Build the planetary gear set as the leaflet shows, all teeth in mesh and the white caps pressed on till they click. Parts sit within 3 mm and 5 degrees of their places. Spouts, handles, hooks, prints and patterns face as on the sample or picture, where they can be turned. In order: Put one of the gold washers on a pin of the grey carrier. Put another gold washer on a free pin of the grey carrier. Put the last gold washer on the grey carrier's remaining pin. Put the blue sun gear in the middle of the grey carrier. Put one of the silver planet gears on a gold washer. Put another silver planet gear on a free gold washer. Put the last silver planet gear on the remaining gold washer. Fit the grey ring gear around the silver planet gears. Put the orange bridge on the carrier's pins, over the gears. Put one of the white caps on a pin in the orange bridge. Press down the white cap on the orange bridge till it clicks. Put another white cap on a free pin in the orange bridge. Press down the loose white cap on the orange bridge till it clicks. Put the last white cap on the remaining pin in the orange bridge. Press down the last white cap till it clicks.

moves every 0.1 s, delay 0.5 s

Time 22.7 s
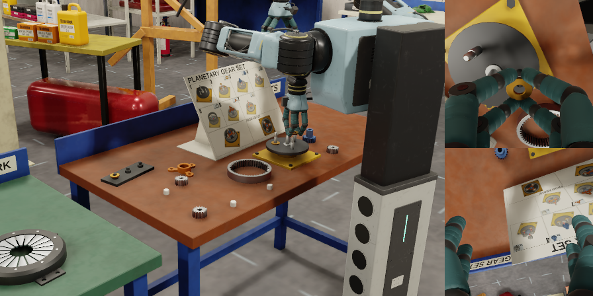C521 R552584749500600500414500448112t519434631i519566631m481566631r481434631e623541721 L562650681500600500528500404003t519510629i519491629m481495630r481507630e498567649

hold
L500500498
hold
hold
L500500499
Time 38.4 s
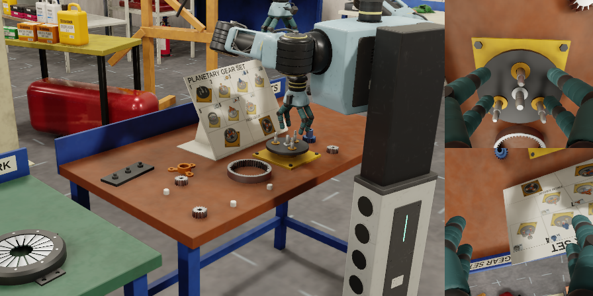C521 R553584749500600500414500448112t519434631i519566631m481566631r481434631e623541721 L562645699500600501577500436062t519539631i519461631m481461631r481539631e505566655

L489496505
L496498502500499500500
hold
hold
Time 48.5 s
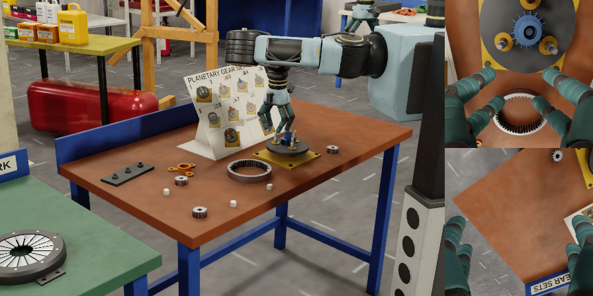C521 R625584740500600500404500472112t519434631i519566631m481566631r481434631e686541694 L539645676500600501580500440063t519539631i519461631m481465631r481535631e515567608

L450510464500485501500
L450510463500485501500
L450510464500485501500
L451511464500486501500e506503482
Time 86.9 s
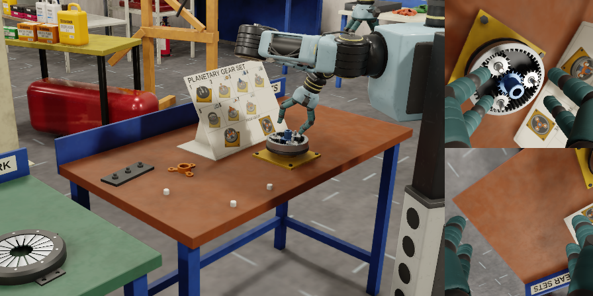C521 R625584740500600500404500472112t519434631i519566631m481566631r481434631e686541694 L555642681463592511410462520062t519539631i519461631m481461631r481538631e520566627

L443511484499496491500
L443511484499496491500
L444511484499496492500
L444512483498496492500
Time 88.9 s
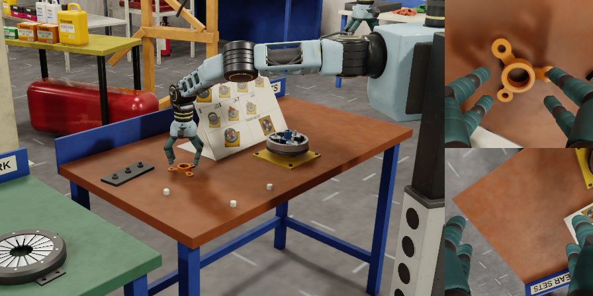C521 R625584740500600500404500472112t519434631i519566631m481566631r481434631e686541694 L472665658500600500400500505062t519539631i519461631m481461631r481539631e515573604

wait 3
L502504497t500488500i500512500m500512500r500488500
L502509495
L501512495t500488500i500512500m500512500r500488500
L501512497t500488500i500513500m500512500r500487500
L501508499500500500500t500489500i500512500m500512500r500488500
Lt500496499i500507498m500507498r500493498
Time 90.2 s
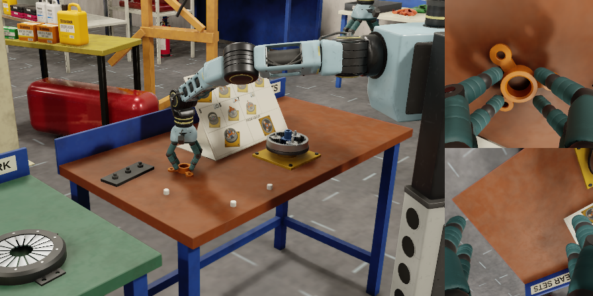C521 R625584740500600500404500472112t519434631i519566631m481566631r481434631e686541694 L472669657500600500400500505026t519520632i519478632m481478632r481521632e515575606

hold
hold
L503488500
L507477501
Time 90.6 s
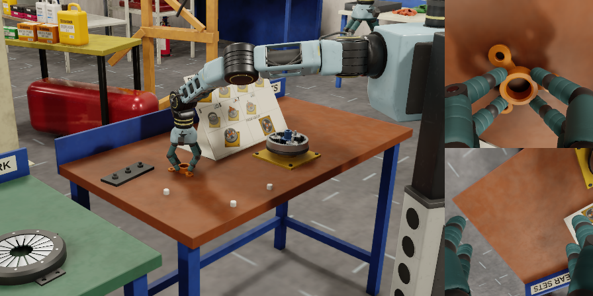C521 R625584740500600500404500472112t519434631i519566631m481566631r481434631e686541694 L472670657500600500400500505023t519519630i519480631m481480630r481520631e515575606

L520467506500501500500i500516494m500516494r500484494
L535462511500503500500i500515495m500515495r500485495
L548463516500504500500t500490497i500518494m500517494r500482494
L555466518500504500500t500488496i500520492m500519492r500480492
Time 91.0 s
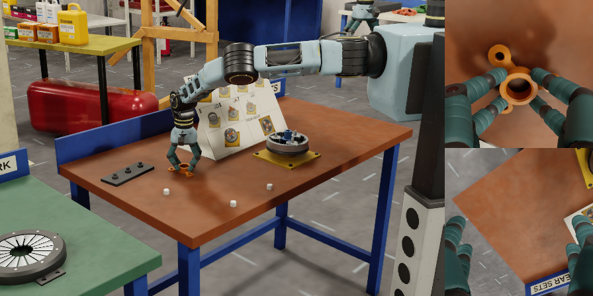C521 R625584740500600500404500472112t519434631i519566631m481566631r481434631e686541694 L473669657500600500400500505024t519520630i519480630m481480630r481520631e515574605

L557470519500504499500t500487495i500522491m500522491r500478491
L558472519500505499500
L559474520500505499500
Re498501500 L560477521500505499500e499493513
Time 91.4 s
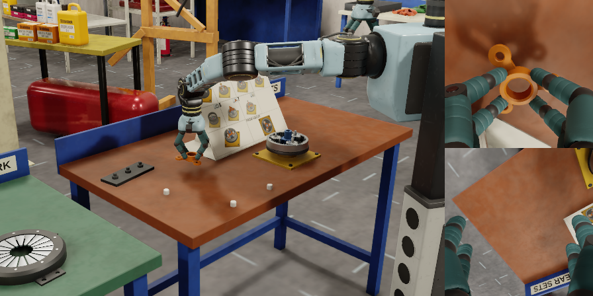C521 R625584740500600500404500472112t519434631i519566631m481566631r481434631e686541694 L485655661499600500400499509024t519519630i519480631m481480630r481520631e514570597

L561480522500505499500
L562483523500505499500
L562487524500505499500
L562491525500505499500
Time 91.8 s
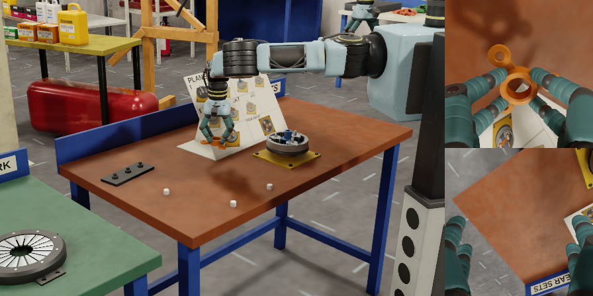C521 R625584740500600500404500472112t519434631i519566631m481566631r481434631e686541694 L503647668499600501401499513023t519519630i519480631m481480630r481520631e515569594

L562495526500505499500e506491544
L562498525500505499500
L559500524500504500500
L555503522500503500500
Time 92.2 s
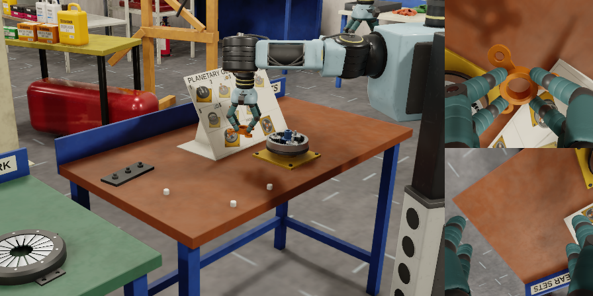C521 R625584740500600500404500472112t519434631i519566631m481566631r481434631e686541694 L525641676499600501402499519023t519519630i519480631m481480630r481520631e514567602

L541507517500502499500
L526510510
L513508504
hold
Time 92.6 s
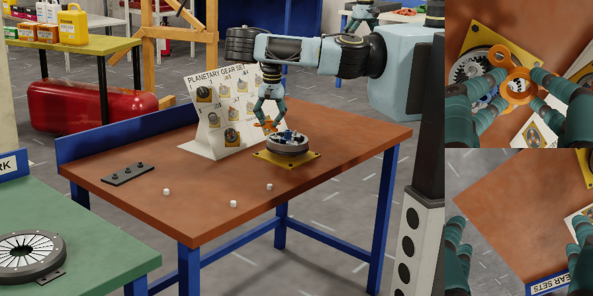C521 R625584740500600500404500472112t519434631i519566631m481566631r481434631e686541694 L547640686499600500403499525023t519519630i519480631m481480630r481520631e517564618

hold
hold
hold
L501504499500501500500
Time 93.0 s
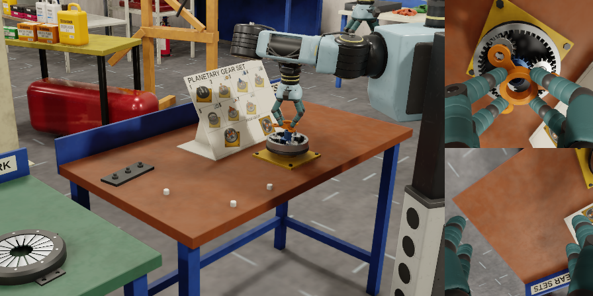C521 R625584740500600500404500472112t519434631i519566631m481566631r481434631e686541694 L558644691500600500404500527023t519519630i519480631m481480630r481520631e521565628

L501510498500502500500
L500514498
L500515498
L501515499
L501512499
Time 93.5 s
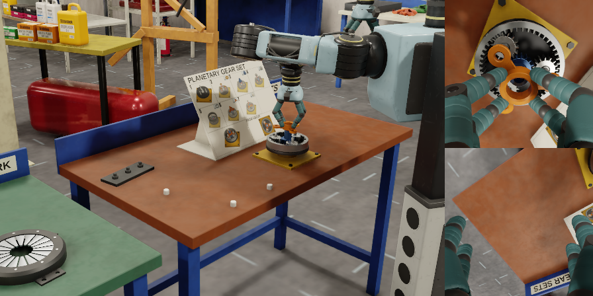C521 R625584740500600500404500472112t519434631i519566631m481566631r481434631e686541694 L558644691500600500404500527023t519519630i519480631m481480630r481520631e521565628

L501507499
hold
hold
L501499499
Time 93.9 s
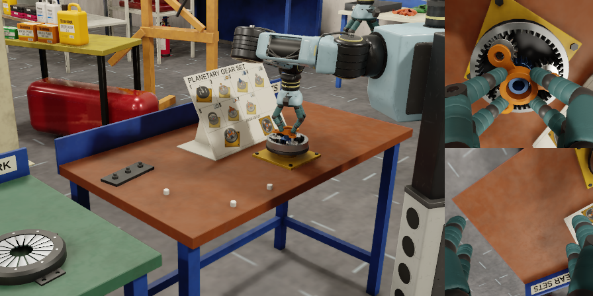C521 R625584740500600500404500472112t519434631i519566631m481566631r481434631e686541694 L558650690500600500404500529023t519519630i519480631m481480630r481520631e521567629

hold
hold
Lt499488496i501522491m501521492r501478491
hold
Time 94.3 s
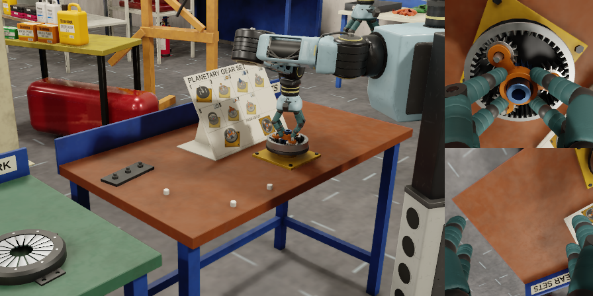C521 R625584740500600500404500472112t519434631i519566631m481566631r481434631e686541694 L558652690500600500404500529023t519519630i519480631m481480630r481520631e521568629

L500500499
hold
Li501522490m501521491r501478490
Li501522490m501521491r501478490
Li501522491m501521492r501478491
Li501522491m501521491r501478491
Lt499494498i501512496m501511496r501489496
L500499499t500501500i500500499m500500499r500500499
L501493499t500502500i500498500m500498500r500502500e500495502
L501483499t500504500i500497500m500496500r500504500e500491499
L493475494t500511500i500490500m500490500r500511500
L478473485t500511501i500490501m500489501r500511501
L462480476m500492501
L451491470500499500500i500496500
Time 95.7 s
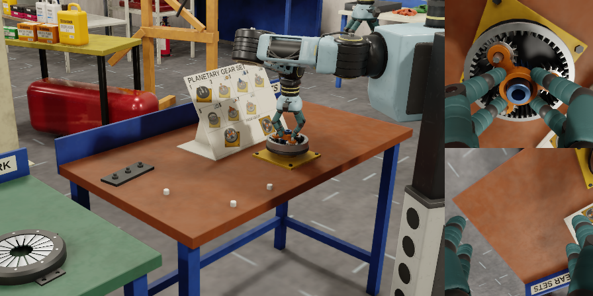C521 R625584740500600500404500472112t519434631i519566631m481566631r481434631e686541694 L558652690500600500404500528027t519521630i519478630m481478630r481521630e521568629

L445500467t499501500
L444504466
L444506465499499501500
L445507465
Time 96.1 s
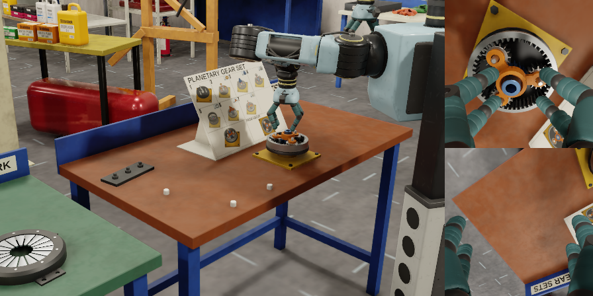C521 R625584740500600500404500472112t519434631i519566631m481566631r481434631e686541694 L551643686500600500404500529047t519532631i519469631m481468631r481531631e518565620

L445507464500499501500
L446508463500499501500
L447509462
L448510461
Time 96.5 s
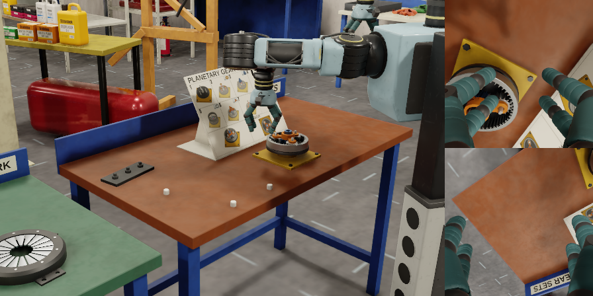C521 R625584740500600500404500472112t519434631i519566631m481566631r481434631e686541694 L530644674501600501404501528050t518532631i519467631m481467631r481533631e514567602

L449511460500499501500
L450512460e507504480
L452514458e505506485
L453515457499499501500e504505488
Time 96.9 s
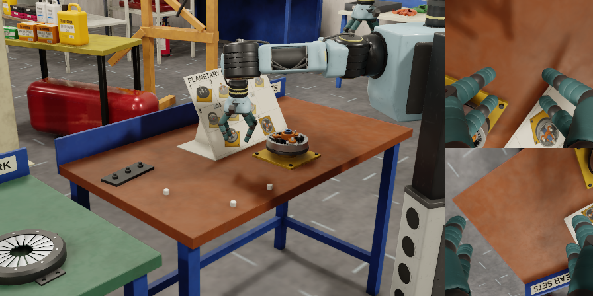C521 R625584740500600500404500472112t519434631i519566631m481566631r481434631e686541694 L507648659501600501404501526050t518533631i519467631m481467631r481533631e515570587

L453516457
L453516457500499501500
L455517458500499501500
L457517460
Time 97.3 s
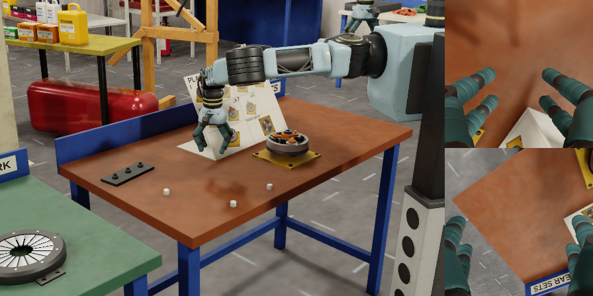C521 R625584740500600500404500472112t519434631i519566631m481566631r481434631e686541694 L489653644501600501403501526050t518533631i519467631m481467631r481533631e518571579

L465517467
L476515478500499502500
L488511488
L496506495
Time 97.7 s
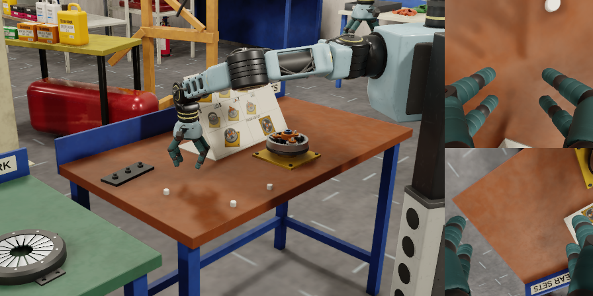C521 R625584740500600500404500472112t519434631i519566631m481566631r481434631e686541694 L471659629501600501403501525050t518533631i519467631m481467631r481533631e518572577

hold
hold
hold
hold
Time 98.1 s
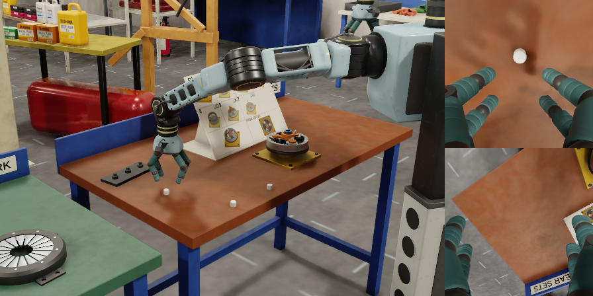C521 R625584740500600500404500472112t519434631i519566631m481566631r481434631e686541694 L463665622500600501403500524050t518533631i519467631m481467631r481533631e517572581

hold
L502498501
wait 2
L502499499
hold
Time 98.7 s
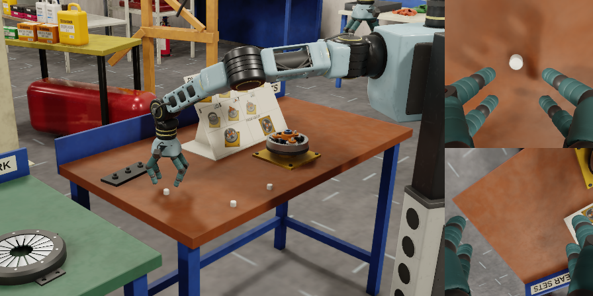C521 R625584740500600500404500472112t519434631i519566631m481566631r481434631e686541694 L462665621500600500403500524050t518533631i519467631m481467631r481533631e517572581

hold
L502504496t500488500i500512500m500512499r500488499
L503510493
L503514494t500488500i500512500m500512500r500488500
L502514497t500488500i500512500m500512500r500488500
L502509498t500499500i500502500m500502500r500499500
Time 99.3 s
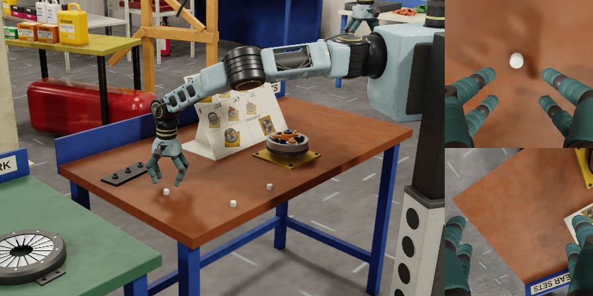C521 R625584740500600500404500472112t519434631i519566631m481566631r481434631e686541694 L463665621500600500403500524049t518532631i519467631m481467631r481532631e517572581

Lt500496499i500508498m500507498r500493498
Lt500496500i500505500m500505500r500495500
Lt500496500i500504500m500504500r500496500
Lt500502501i500498501m500503501r500497501
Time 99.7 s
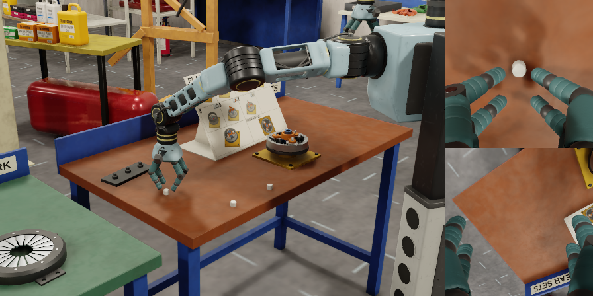C521 R625584740500600500404500472112t519434631i519566631m481566631r481434631e686541694 L463670620500600500403500524021t518517631i519480631m481481631r481519631e516572583

L501499500t500498499i500505498m500502499r500498499
Lt500494497i500510496m500507497r500493497
Lt500492497i500512496m500508496r500492496
Lt500492497m500508497r500492497
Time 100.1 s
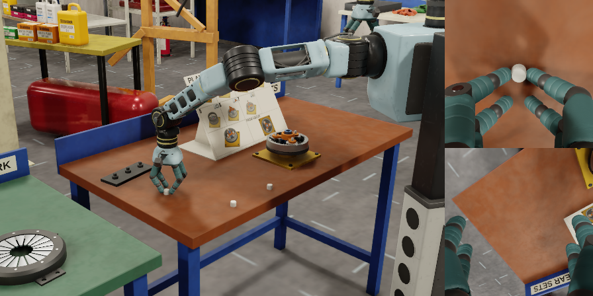C521 R625584740500600500404500472112t519434631i519566631m481566631r481434631e686541694 L463671620500600500403500524014t518514631i519484631m481487631r481514631e516572584

Li500511496r500496498
Lm500503499
L502497499t500493498
L503490500
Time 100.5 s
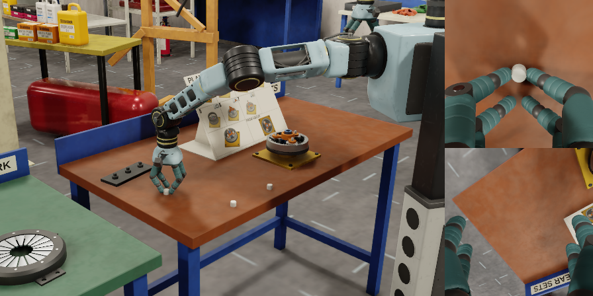C521 R625584740500600500404500472112t519434631i519566631m481566631r481434631e686541694 L463671620500600500403500524012t518514630i519485631m481492629r481508629e516572584

L506481503500499500500
L517475514500496500500
L528473525500492500500
L538477534500490500500
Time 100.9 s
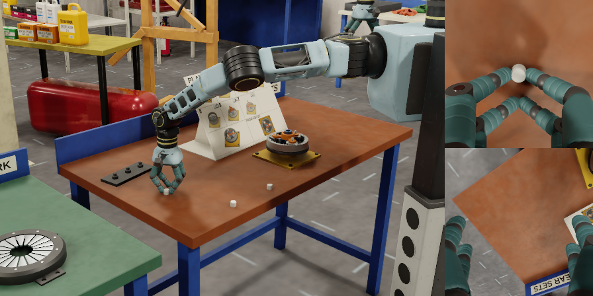C521 R625584740500600500404500472112t519434631i519566631m481566631r481434631e686541694 L463671620500600500403500524012t518514630i519485631m481494628r481507628e516572584

L543482539500488500500
L545486541500487499500
L546488542500486499500
L547489542500485499500
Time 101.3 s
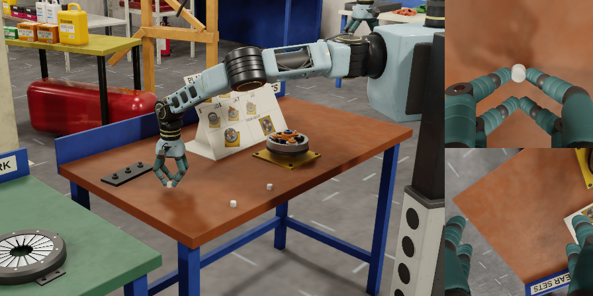C521 R625584740500600500404500472112t519434631i519566631m481566631r481434631e686541694 L470662626499600500402499517012t518514631i519485631m481494628r481507628e518572578

L547489542500484499500
L546488542500484499500
L546489541501484499500
L546489541501484499500
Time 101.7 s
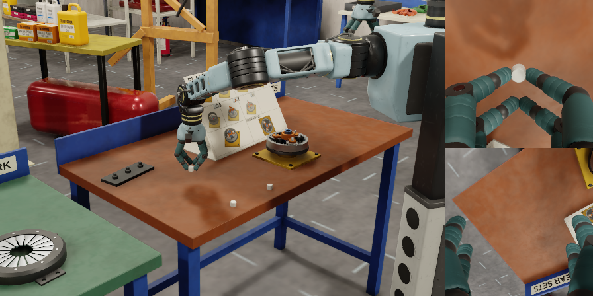C521 R625584740500600500404500472112t519434631i519566631m481566631r481434631e686541694 L484658639499600500400499503012t518514631i519485631m481494628r481507628e518571577

L546489541500484499500
L546488541500484499500
L546488541500484500500
L546488541501485500500
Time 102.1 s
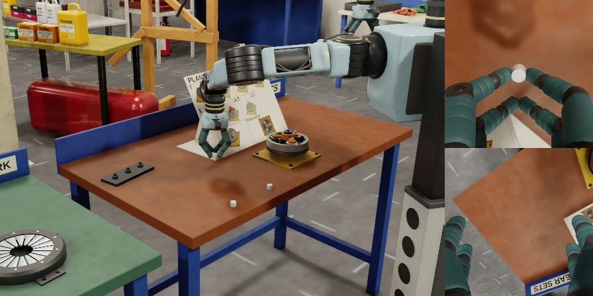C521 R625584740500600500404500472112t519434631i519566631m481566631r481434631e686541694 L502654656499600500402499480012t518514631i519485631m481494628r481507628e516570585

L546488541501486500500e502496546
L546489541501487499500e505495549
L546489541500487499500e509495551
L543492539500489500500e511496548
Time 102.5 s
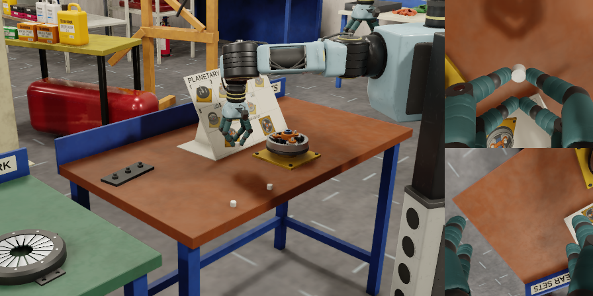C521 R625584740500600500404500472112t519434631i519566631m481566631r481434631e686541694 L517650670499600499407499463012t518514631i519485631m481494628r481507628e514570597

L540495535501492500500
L529501526501495500500
L519505515
L509505506
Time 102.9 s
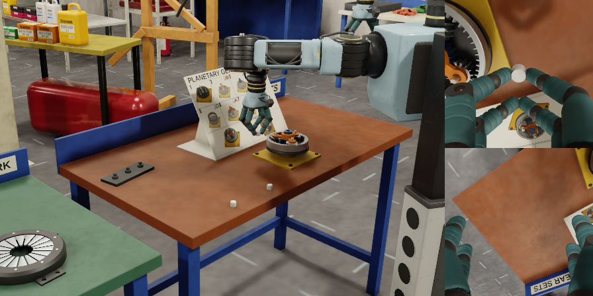C521 R625584740500600500404500472112t519434631i519566631m481566631r481434631e686541694 L536646687500600499416499446012t518514631i519485631m481494628r481507628e516569614

hold
hold
hold
hold
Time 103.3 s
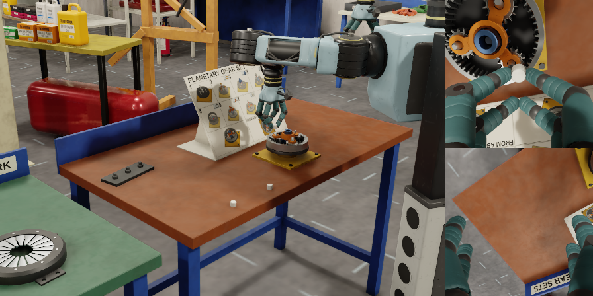C521 R625584740500600500404500472112t519434631i519566631m481566631r481434631e686541694 L545647696499600499419499441012t518514631i519485631m481494628r481507628e520569627

hold
hold
hold
L500499499
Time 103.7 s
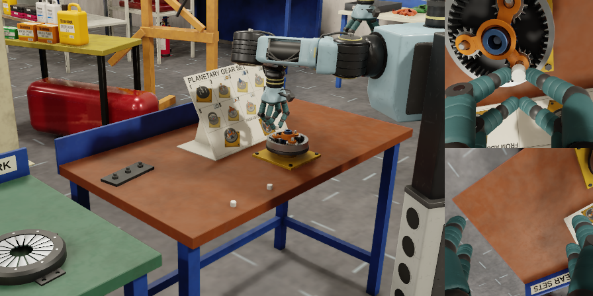C521 R625584740500600500404500472112t519434631i519566631m481566631r481434631e686541694 L546647696500600500419500441012t518514631i519485631m481494628r481507628e520569628

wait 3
L501504499
L501509498
L501512498
L501511499
L501507499
hold
hold
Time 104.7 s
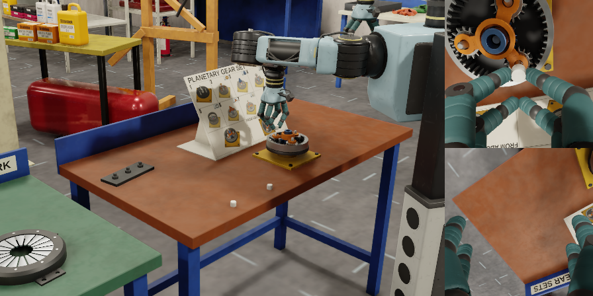C521 R625584740500600500404500472112t519434631i519566631m481566631r481434631e686541694 L545648696500600500419500441012t518514631i519485631m481494628r481507628e520569628

hold
Lt500497499i500506498m500501499r500498499
L501497500t500501500i500501500m500499500r500499500
L501493499t500502500i500498500m500498500r500502500
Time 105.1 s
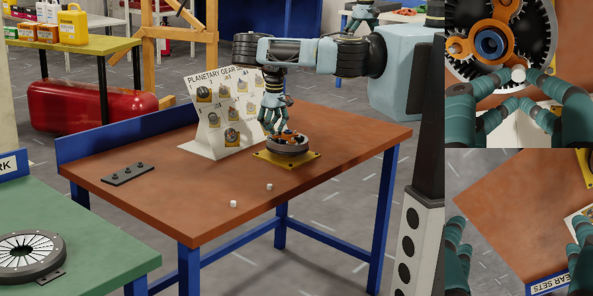C521 R625584740500600500404500472112t519434631i519566631m481566631r481434631e686541694 L545652696500600500419500441012t518514631i519485631m481494628r481507628e521571628

L501489499t500504500i500496500m500496500r500505500
L499488497t500506500i500493500m500491501r500509501
L496489496i500495500m500490502r500510502
L492493493i500498500m500491502r500508502
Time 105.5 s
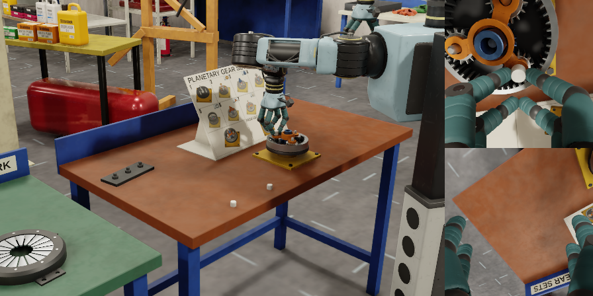C521 R625584740500600500404500472112t519434631i519566631m481566631r481434631e686541694 L545651696500600500419500441014t518515631i519485631m481493628r481507628e521571628

L489497491r500506502
L491501492m500496501
L496505496
L500510498
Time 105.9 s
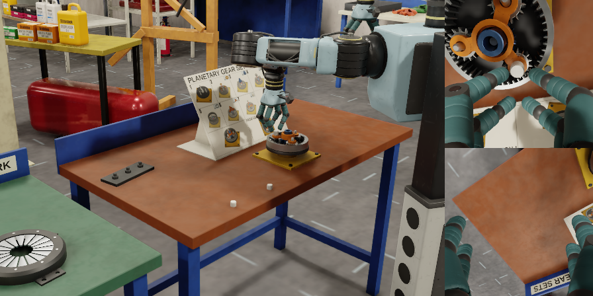C521 R625584740500600500404500472112t519434631i519566631m481566631r481434631e686541694 L544648695500600500419500441026t518521631i519479631m481484630r481516629e520569626

L501513499r500501500
L501515499
L500518498i500498502
Li500495503
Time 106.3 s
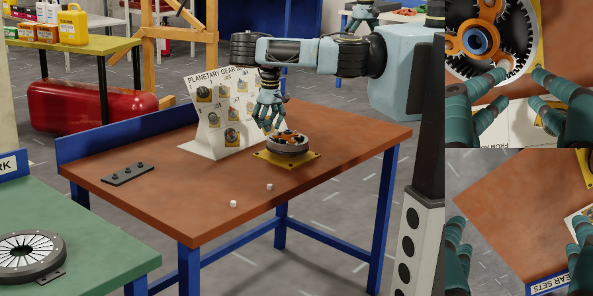C521 R625584740500600500404500472112t519434631i519566631m481566631r481434631e686541694 L541648693500600500419500441026t518521631i519479631m481480631r481520631e519570623

L497514497i500493505
L497503496i500492506
L497494496i500491507
L498493497i500491506
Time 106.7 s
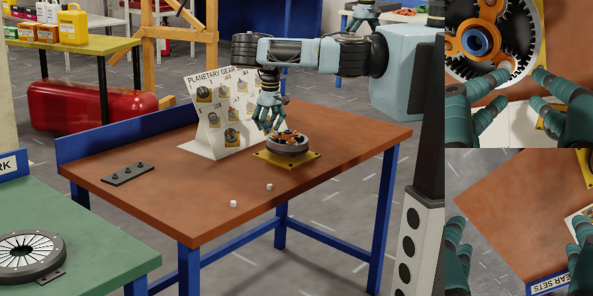C521 R626584739500600500404500472112t519434631i519566631m481566631r481434631e686541694 L542650694501600501419501441021t518521631i519484627m481479631r481521631e519570624

L500495498i500492504
hold
Li500497501
Li500502499
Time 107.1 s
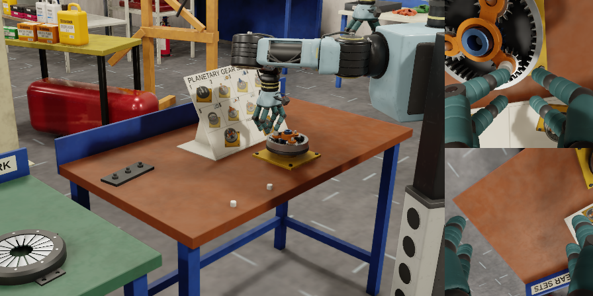C521 R625584740500600500404500472112t519434631i519566631m481566631r481434631e685541694 L542649694501600500419501441025t518521631i519481630m481479631r481521631e519570624

Li500505497
hold
L500494497500501500500t500511500i500491498m500488500r500512500
L500485494t500512500e498493496
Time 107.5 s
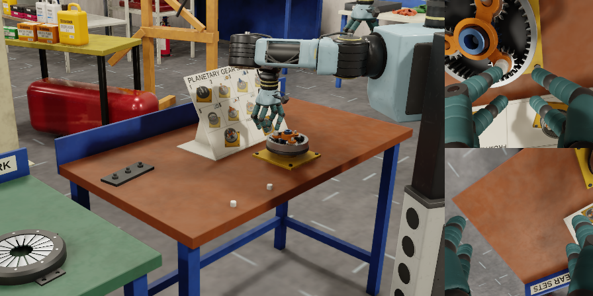C521 R625584740500600500404500472112t519434631i519566631m481566631r481434631e686541694 L541648693500600500419500441032t518521631i519474634m481479631r481521631e519570623

L496483482500503500500m500490500e494493483
L490489465500505500500e490496466
L484499449500507500500e489501451
L481506441500509500500e492504444
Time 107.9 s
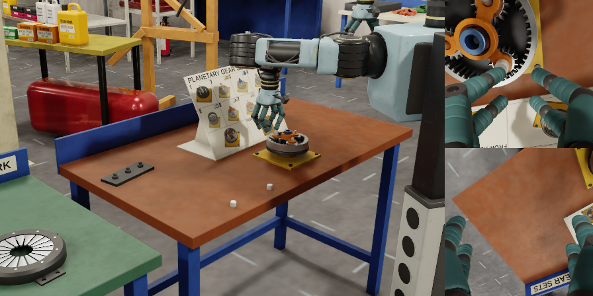C521 R625584740500600500404500472112t519434631i519566631m481566631r481434631e686541694 L541648693500600500419500441032t518524631i519476631m481477631r481523631e519570623

L481511438500510500500e496505440
L481514438499511500500
L481514439499511500500
L481514439499512500500
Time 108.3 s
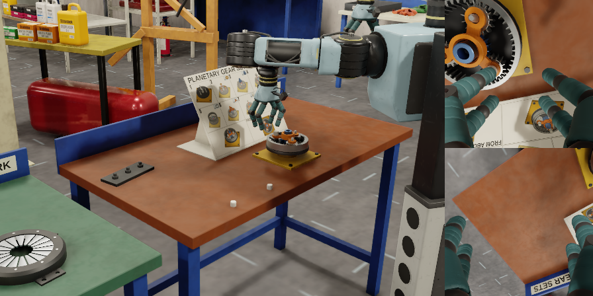C521 R625584740500600500404500472112t519434631i519566631m481566631r481434631e686541694 L537644680500600501415500447050t518533631i519467631m481468631r481532631e515568611

L481514439499512500500
L481514438499512500500
L481514438499511500500e526500446
L480514439499511501500
